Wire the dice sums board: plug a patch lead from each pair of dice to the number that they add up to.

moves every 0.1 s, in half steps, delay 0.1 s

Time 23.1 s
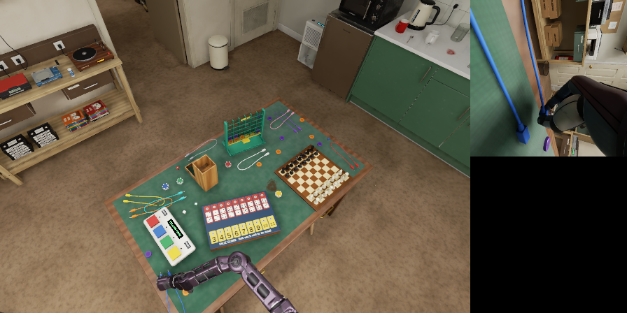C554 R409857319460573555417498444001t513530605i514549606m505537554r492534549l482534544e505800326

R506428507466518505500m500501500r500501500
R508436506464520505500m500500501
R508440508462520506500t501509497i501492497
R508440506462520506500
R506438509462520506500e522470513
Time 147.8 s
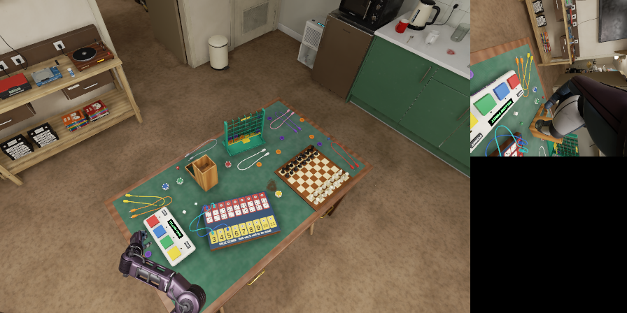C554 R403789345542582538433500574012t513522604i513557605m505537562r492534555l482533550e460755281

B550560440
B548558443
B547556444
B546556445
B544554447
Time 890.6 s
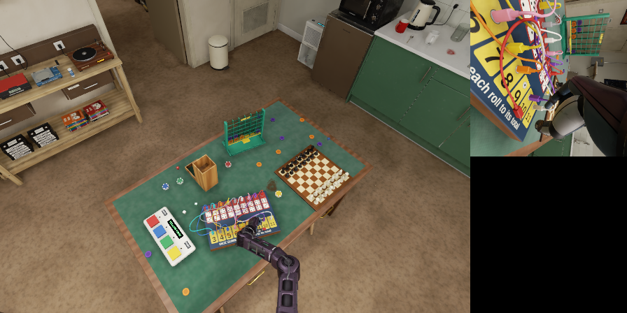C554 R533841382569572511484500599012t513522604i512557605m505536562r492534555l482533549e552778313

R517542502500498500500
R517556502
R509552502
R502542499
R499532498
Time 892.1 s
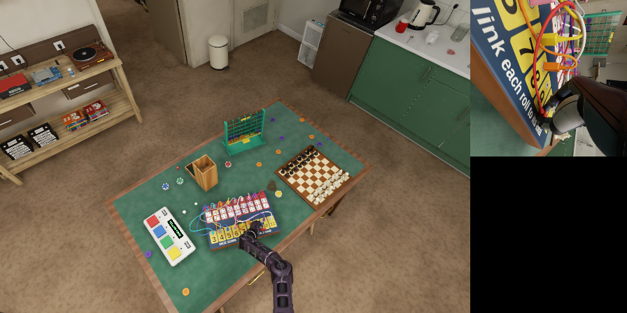C554 R535854383569572512483500599003t513527604i513550606m505536562r492534555l482533549e546785310

Rt501506498i501493497r500500499
Rt501511496i502489495m500500497r500500497l500500498
Rt501514495i502487494
Ri502488495
Rm500500497r500500498l501500498
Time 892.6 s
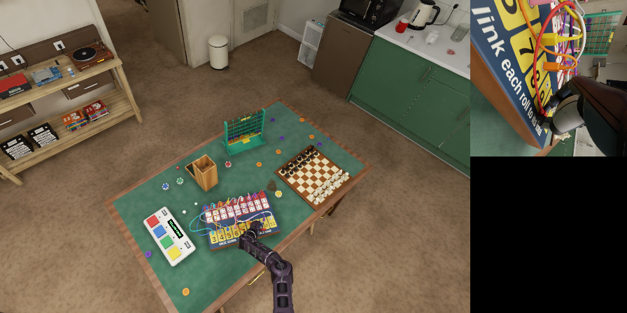C554 R535854383569572512483500599001t513528604i513548605m505536559r492534553l482533548e546785310

Rr500500498
Rm500500497r500500498l501500498
hold
Rm500500497r500500498l500500498
R499482498
R499456498
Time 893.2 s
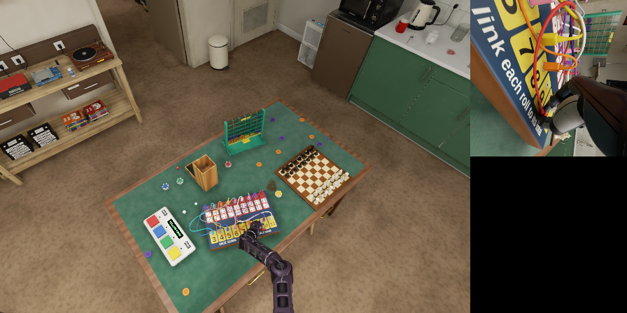C554 R535854383569572512483500599001t513529604i513548605m505537555r492534550l483533545e546785310

R498428501501500504500m500501498r499501499l500501499
R495410503503502512500
R490402509504506522500
R483400515504510530500r500501499l500501499
R480402520504512536500e530444513
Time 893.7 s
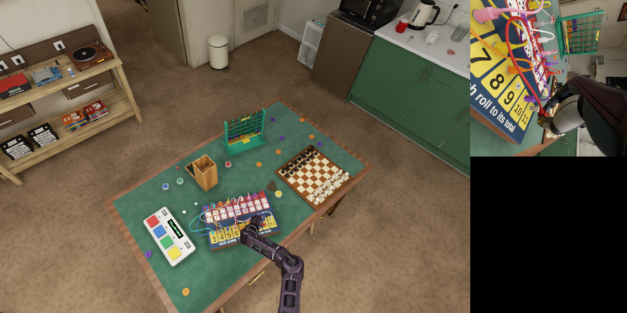C554 R534836384562578512485497599001t513529604i513548605m505538553r491534548l482534544e555776313

R479402520505512540500
R480404520505512540500
R480406520505512540500
R480406520507512540500
R480408520507514540500
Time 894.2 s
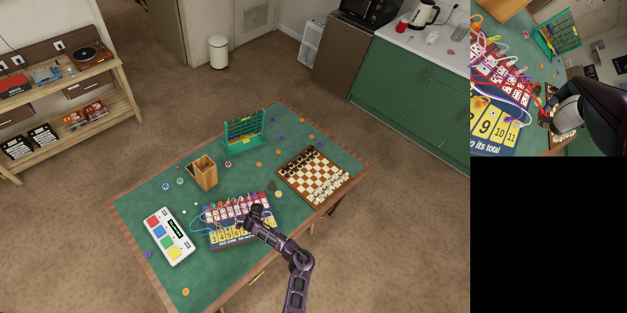C554 R528814389535593510497490599001t512529604i513548605m505538553r492535548l482535543e562765315

R479412520507514542500
R477420523505512540500i502488496r500501499
R475432523505512540500
R475448523505512540500
R473462524507512540500
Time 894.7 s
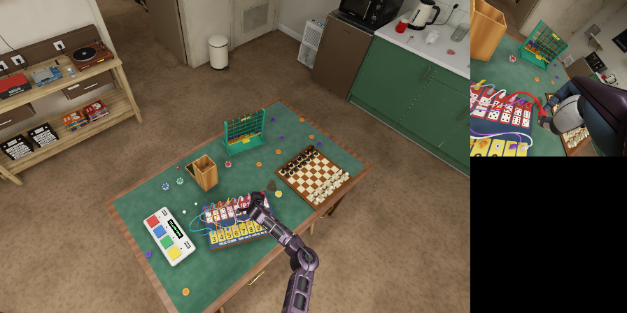C554 R522795395503599512512488599001t512529604i513548605m505538553r492536547l482535543e564759315

R471470524507512540500
R471474524507512540500
R471476524507512540500
R472478526507512540500
R471480524507512540500
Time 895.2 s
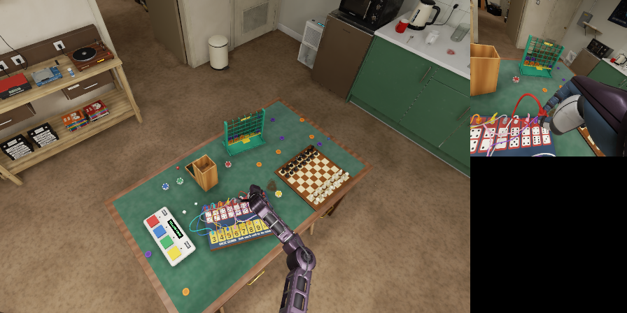C554 R514789401473594518525489596001t512529604i513548605m505538553r492536547l482535543e561760316

R473500522507512540500
R478532518507512540500
R487572512505512536500e502532491
R495600503504510530500
R499616498505508526500
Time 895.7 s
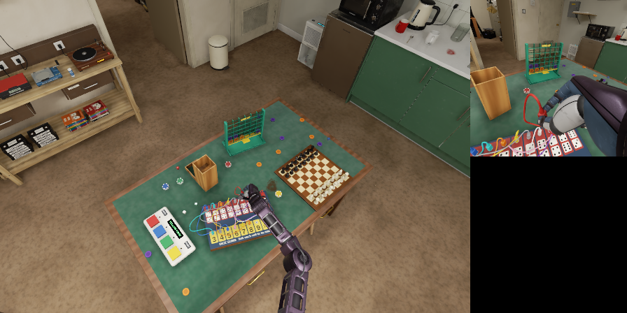C554 R508795407447581526537495593001t512529604i513548605m505538553r492536547l482535543e559765316

R503622495504508524500
R507614494505514519500
R516594490504524515500
R521568484502534508500
R526546481501540504500
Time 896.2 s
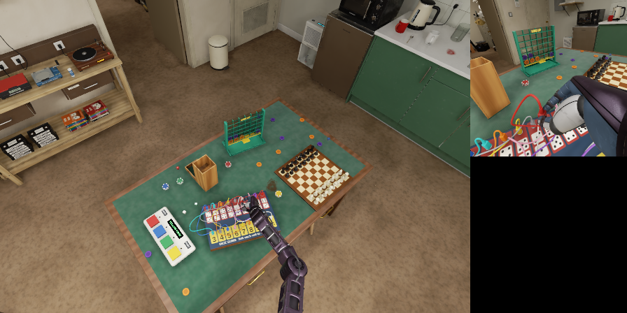C554 R511823406439570537552500586001t512529604i513548605m505538553r492536547l482535543e557780310

R526528483501542502500t503513496
R529524484500544500500
R529522484500544500500
R528524482502544499500
R526528481502540499500e478524489
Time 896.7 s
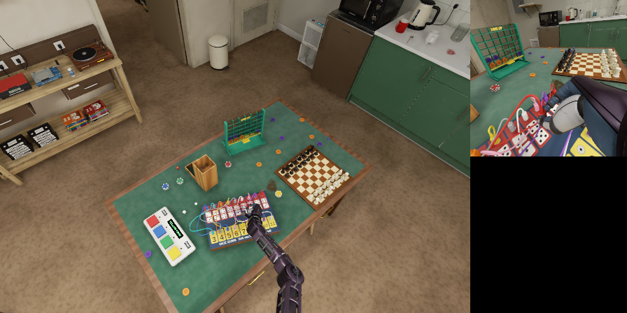C554 R518828403453569554576500565001t513529604i513549605m505538553r492536547l482535543e555788306

R525532477500536500500
R522538475499532498500
R521540471499528498500
R519542470500524500500
R519542470500522500500
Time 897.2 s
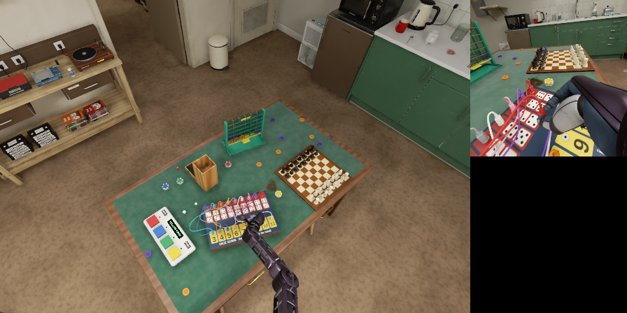C554 R524837398469569565590500543001t513529604i513549605m505538553r492536547l482535543e550794303

R521542471500520500500
R519540472500520500500
R515530477500516500500
R507516486
hold
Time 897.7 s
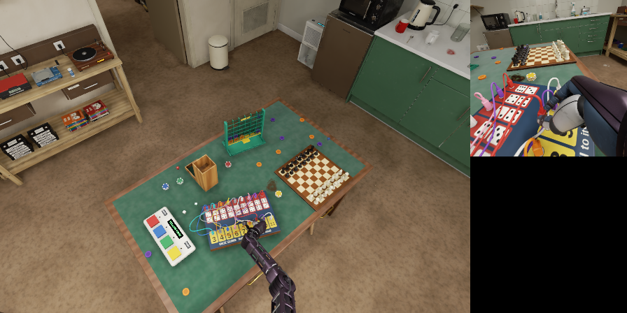C554 R529846392480569569596500528001t514529604i513549605m505538553r492536547l482535543e548798299

hold
hold
hold
R495488512t500512496i502487495
R491476521
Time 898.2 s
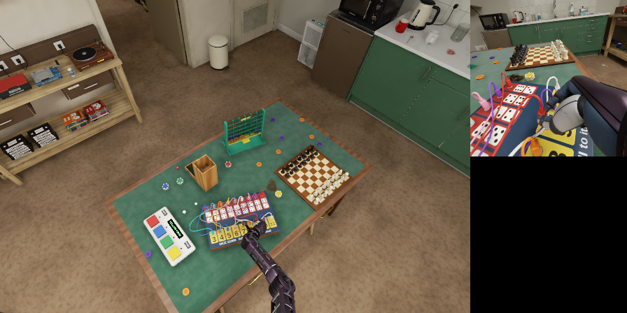C554 R529847392480570569596500528001t514529604i513549605m505538553r492536547l482535543e547799299

R493464520
R497458505
R504464484
R509474471e541498491
R508488475
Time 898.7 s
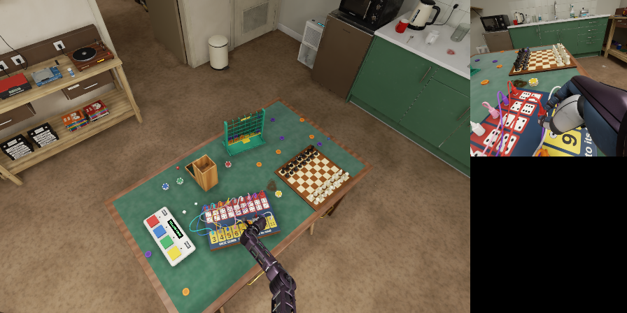C554 R528839394480570569596500528001t512529604i513549605m505538553r492536547l482535543e548797301

hold
R499500496
hold
hold
hold
R501514496
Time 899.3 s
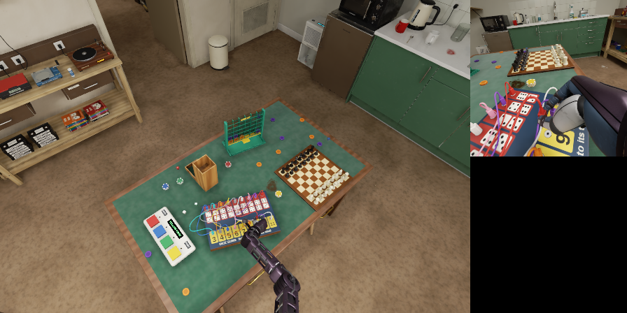C554 R529838392480569569596500528001t512529604i513549605m505538553r492536547l482535543e552796300

R502528491
R500540492
R499536496
R499530502
R498520507
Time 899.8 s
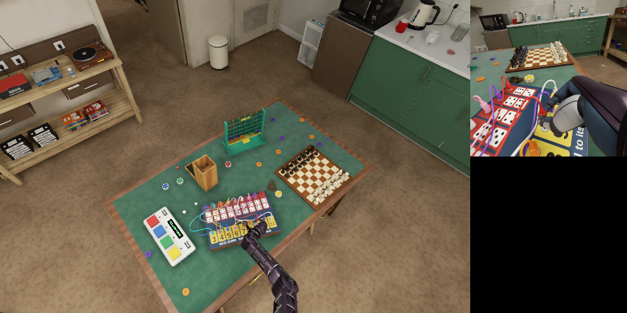C554 R529845391480570569596500528001t512529604i513549605m505538553r492536547l482535543e550798299

R498510507
hold
hold
hold
R501496498501500496500
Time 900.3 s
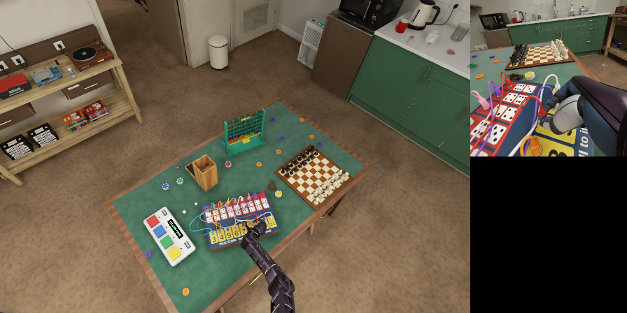C554 R529848392480569569596500528001t512529604i513549605m505538553r492536547l482535543e547799299

R505496497502502493500
R505498497502502493500
R503502497
R499504498
R499506498502500499500
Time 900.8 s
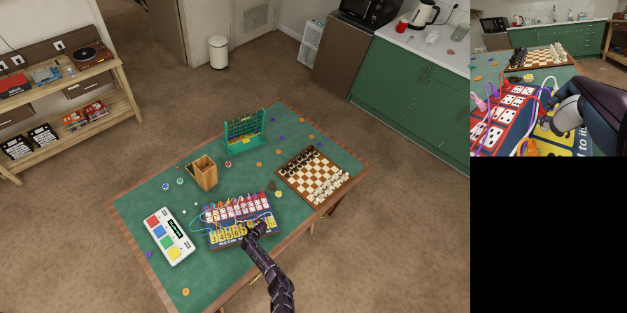C554 R530848392483570570596496527001t512529604i513549605m505538553r492536547l482535543e546799299

R499506498
R499506498
R499504498
hold
hold
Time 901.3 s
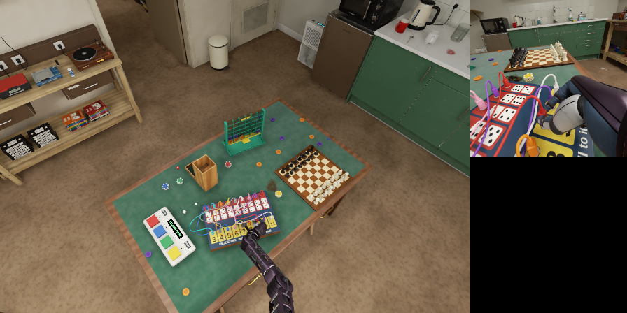C554 R529849392483569571596496527001t513529604i513549605m505538553r492536547l482535543e545799299

R499506498499500502500t503520491i504479490m500500501r500500501
R499508498t504528486i506472484
R499510498499500504500t504529485i506471483
R499512498499500504500
R498516499497500505500m500500499r500500499
R496514499
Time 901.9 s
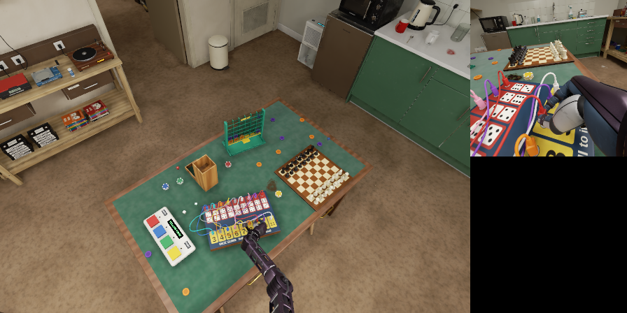C554 R530850392481569570596498527000t513530604i514548605m505538553r492536548l482535543e545799299

R495518497
R495522497
R493524498
R491526498
R491520498
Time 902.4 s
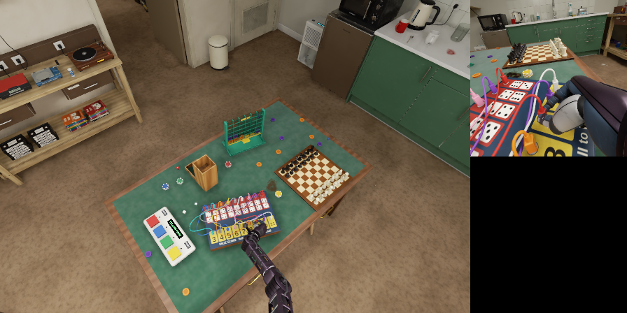C554 R530852392481569570596499527000t515531603i514548605m505538552r492536547l482535543e543799299

hold
hold
hold
R498508499t501525488i505471485
R500500500t500518493i503479491
R501498502t500506498i501493498
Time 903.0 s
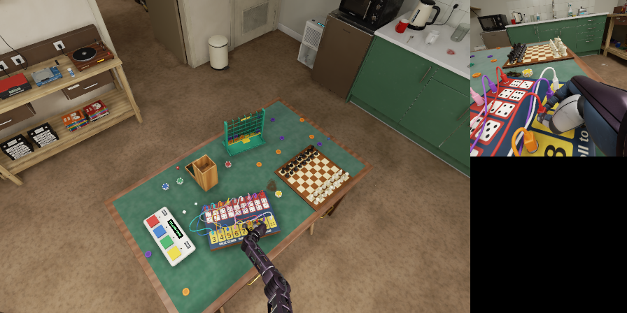C554 R529852392481569570596499527000t515531603i514549606m505538552r492536547l482535543e543800299

R500500500t500499500i500501500
Rt501498500i500503500
Rt501496500i500505500
Rt499494500i499507499m500499504r500500503l500499503
Rt498494501i499505500m500500505r500499503
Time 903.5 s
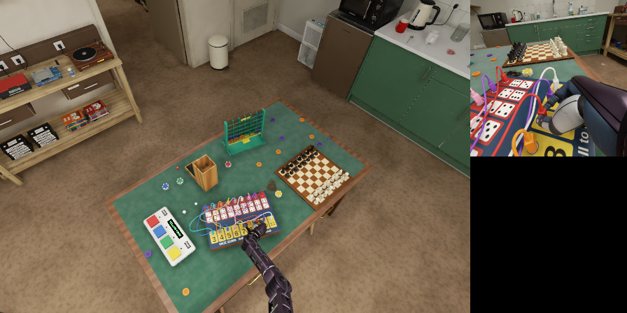C554 R529853392481569569596500527006t515527604i514553606m505538553r492536547l482535543e544800299

Ri499502500m500500506r500498506l500498505
R501494496m500500505r500500503l500500503
R504478482t499500500m500500502r500500503l500500502
R508456467m500500502r500500502l500500501e565498487
R511430458m500500502l500500501e580492483
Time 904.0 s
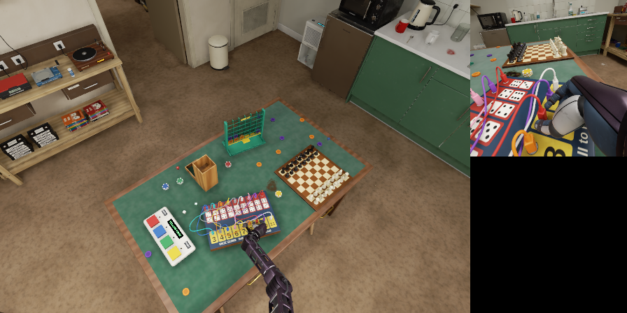C554 R530851391481569569596500527012t513522605i513557605m506537560r492535553l482534548e546800298

R510414460m500500503r500500502l500500501e567496480
R507414471r500500502l501499502e539506475
R503426481e522508482
R502454491e510502491
Re504500499
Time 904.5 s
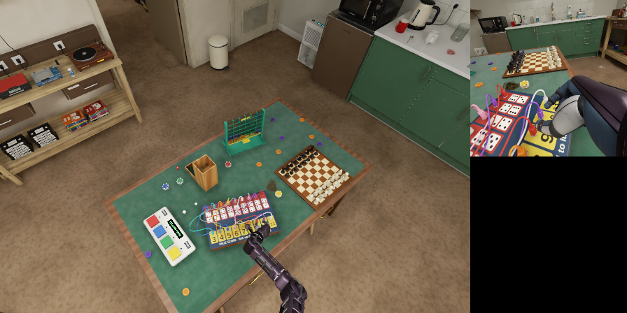C554 R532832383480569569596500527012t513522604i513557605m506537562r492534556l482533550e559800293

R500496500
hold
hold
R499470498
R496440499t500494500i500506500e480518487
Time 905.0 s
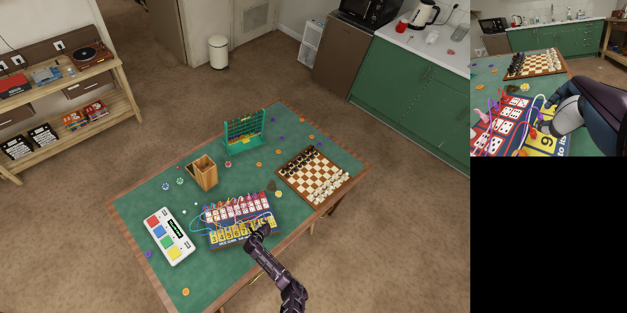C554 R532831383481569569596500527012t513522604i513557605m506537562r492534556l482533550e559800293

R496408499502498499500t500482500i500518500e423552467
R497396497t500479500i500521500e369566459
R501388498e347544477
R501390498e347512500
R499406498500502500500e371488514
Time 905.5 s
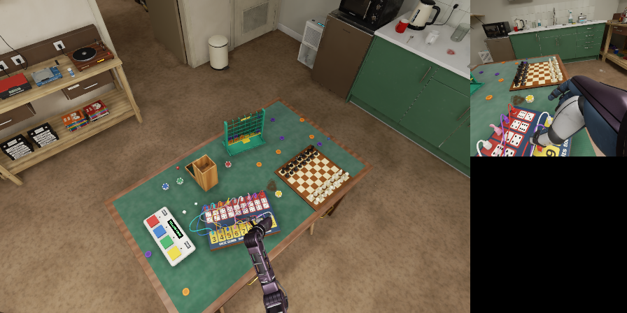C554 R532808383479569569596500528043t513502605i513578606m506537563r492534556l482533550e541809288

R499426498e403478516
R499456498e445482513
hold
hold
hold
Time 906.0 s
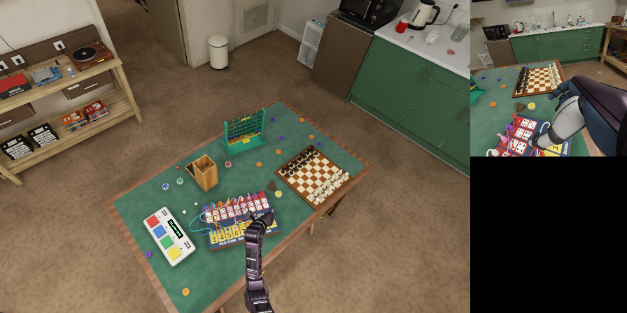C554 R532796383480569569596500528045t513500605i513579605m506537563r492534556l482533550e521806290

hold
hold
hold
hold
hold
